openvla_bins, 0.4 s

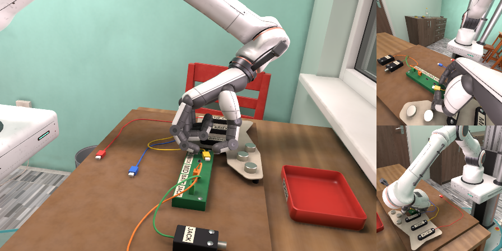R 36 61 633, -3 100 -7, -99 -3 -11, 11, tips 25 44 155, 25 90 157, 9 62 105, -14 57 94, -31 55 85. Base. Camera 1106, 6 -92 -40

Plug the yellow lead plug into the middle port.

128 132 129 128 128 128 21 128 128 128 128 128 128 128 128 128 128 128 128 128 128 128 128 128 128
